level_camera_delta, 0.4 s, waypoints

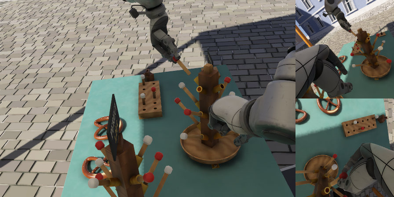R 34 439 904, 54 66 -52, -30 73 62, 5, tips 16 36 134, 17 67 135, 7 48 68, -11 47 60. L 128 450 513, 0 96 29, 50 25 -83, 12, tips 15 -31 134, 16 -71 136, 7 -47 80, -11 -44 71. Base. Camera 772, -7 54 84, 99 13 0

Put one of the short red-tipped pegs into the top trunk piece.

R511504483499501497495t501514496i502488497m500500501r500500500 L500500500500500500501t500500500i500500500m500500500r500500500 B500500500
